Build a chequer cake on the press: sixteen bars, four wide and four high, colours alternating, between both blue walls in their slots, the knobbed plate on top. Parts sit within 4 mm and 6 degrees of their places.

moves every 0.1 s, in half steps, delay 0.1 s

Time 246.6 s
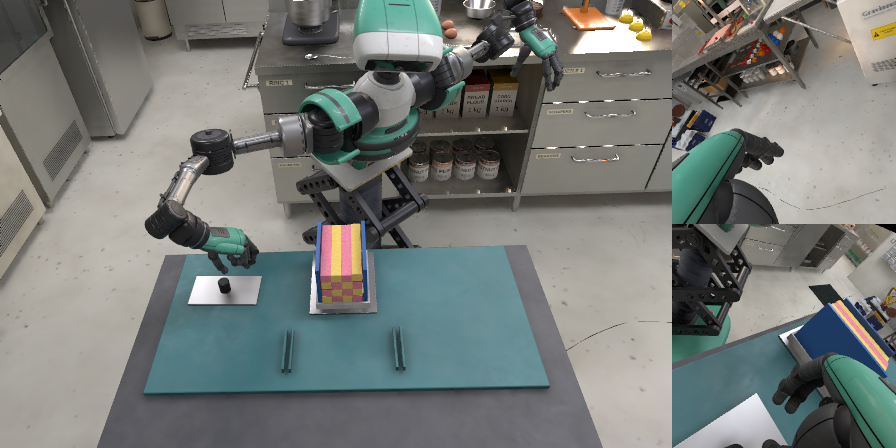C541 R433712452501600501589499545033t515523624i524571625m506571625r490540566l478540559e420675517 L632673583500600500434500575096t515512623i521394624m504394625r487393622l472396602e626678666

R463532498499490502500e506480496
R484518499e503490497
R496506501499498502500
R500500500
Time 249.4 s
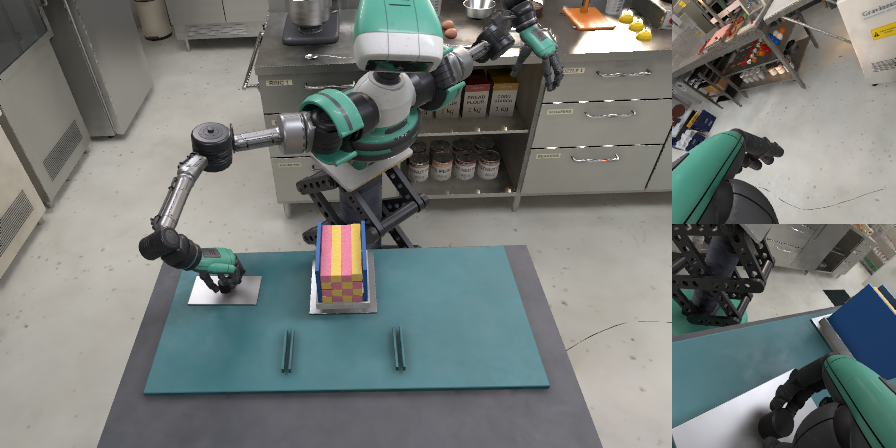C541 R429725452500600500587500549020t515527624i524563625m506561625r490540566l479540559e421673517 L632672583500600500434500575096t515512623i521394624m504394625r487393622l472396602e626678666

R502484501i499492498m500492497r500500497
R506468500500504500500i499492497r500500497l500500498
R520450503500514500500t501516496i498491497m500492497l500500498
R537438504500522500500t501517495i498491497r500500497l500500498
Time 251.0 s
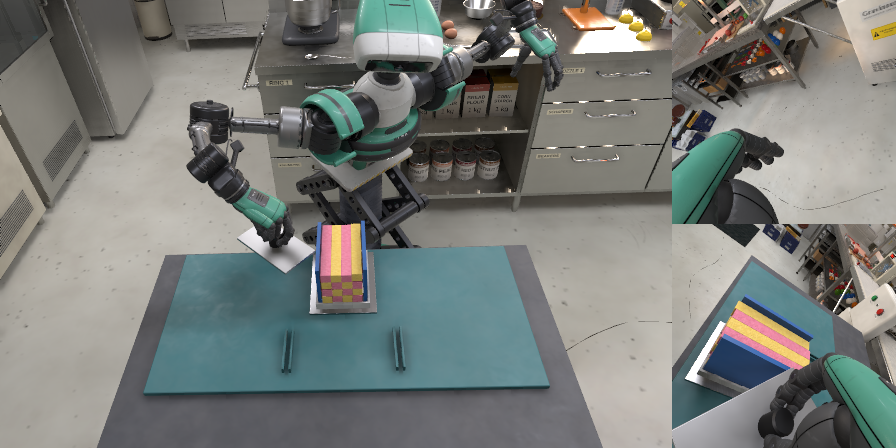C541 R463691453500600500597500474018t515528624i524562625m506560625r490542556l478541551e418665533 L632672583500600500434499575096t515512623i521394624m504394625r487393622l472396602e626678666

R556492504500536500500e505472523
R556492504498536499500
R556492504499536497500e504480512
R556492504499536497500e504488501
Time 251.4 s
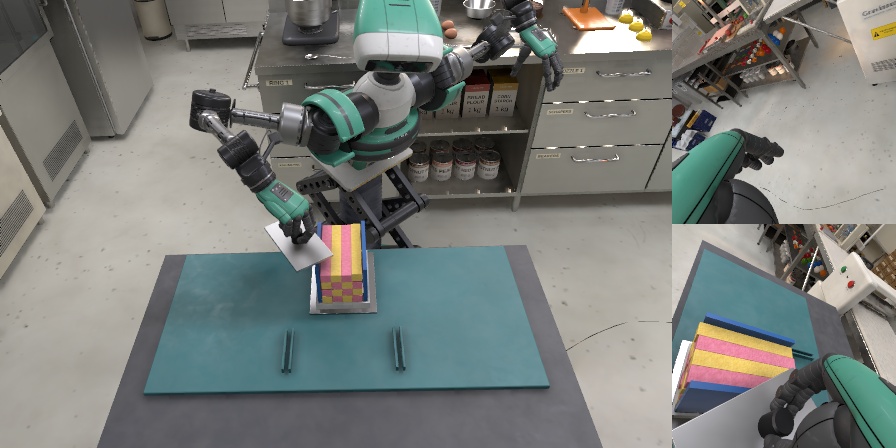C541 R476689454499600500586501450018t515528624i524562625m506560625r490543556l478542551e419659537 L632672583500600500434499575096t515512623i521394624m504394625r487393622l472396602e626678666

R556492502500536500500e508482496
R556494502500536500500e510478491
R556498504500536500500e508482488
R551500505500534500500e511476487
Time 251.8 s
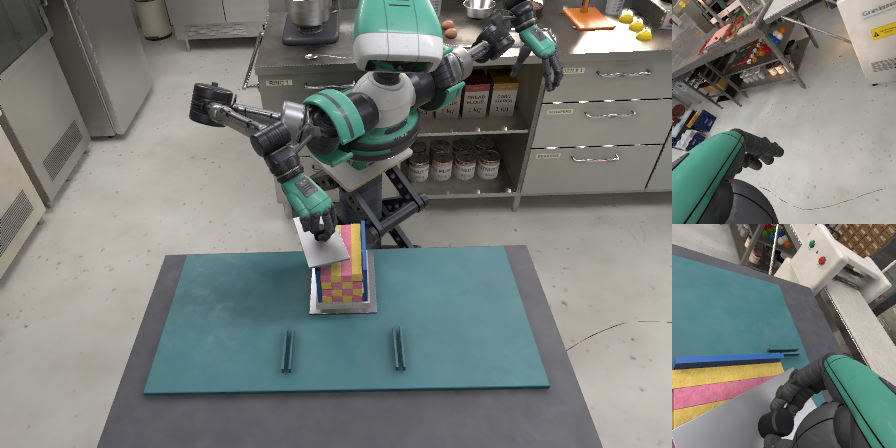C541 R490688454500600500567500426018t515528624i524562625m506560625r490543556l478542551e421654535 L632672583500600500434499575096t515512623i521394624m504394625r487393622l472396602e626678666

R539508503498526499500e512476489
R527512501499518497500e506488489
R515508501501510498500e501498492
Re501502496
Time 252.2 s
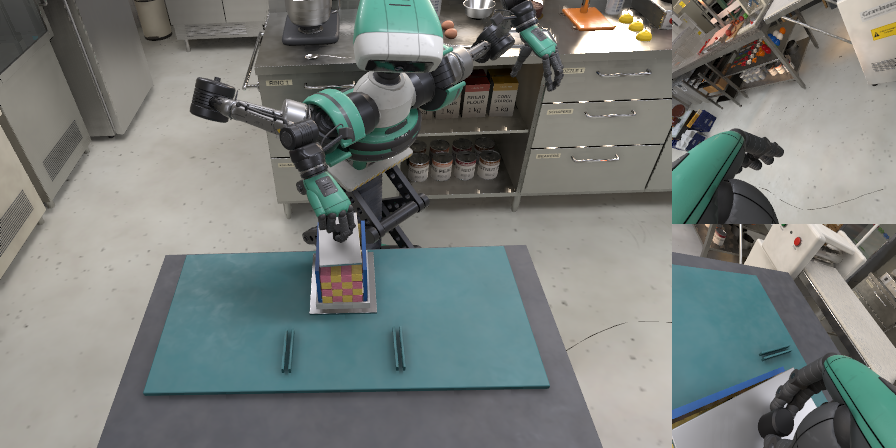C541 R497690455500600500554500416018t515528624i524562625m506560625r490543556l478542551e423651533 L632672583500600500434500575096t515512623i521394624m504394625r487393622l472396602e626678666

hold
hold
hold
R499498502
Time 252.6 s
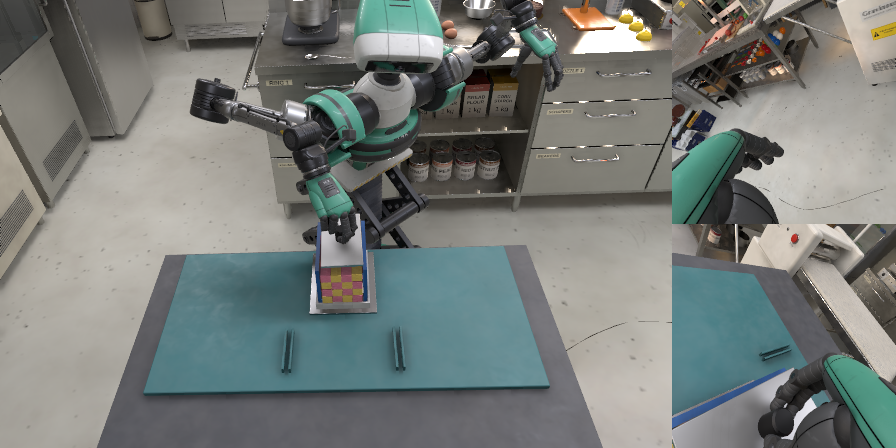C541 R498691455500600500553500415018t515528624i524562625m506560625r490543556l478542551e423651533 L632672583499600500434499575096t515512623i521394624m504394625r487393622l472396602e626679666

R499500502497502501500t501521494i499490497
R498504499496504501500
R499506497497504501500
R499508497
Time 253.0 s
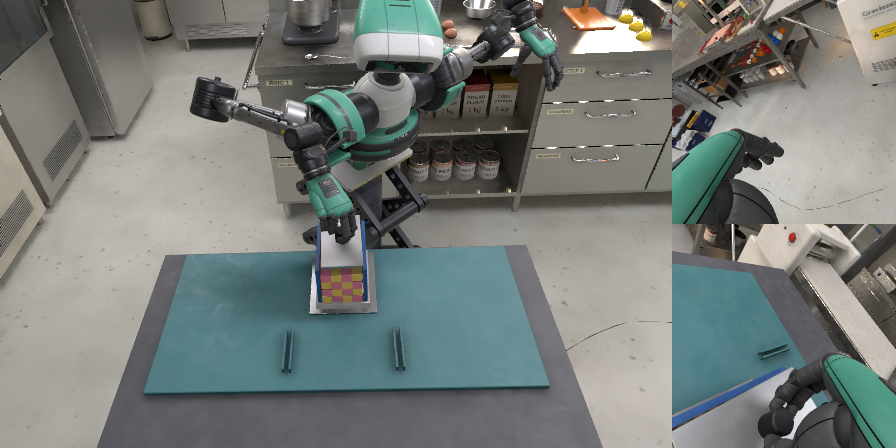C541 R497692455500600499551499414018t515529624i525562625m506560626r490543556l478542551e423651534 L632672583500600500434500575096t515512623i521394624m504394625r487393622l472396602e626679666

R500512500
R499514502
R499514502
R500514500
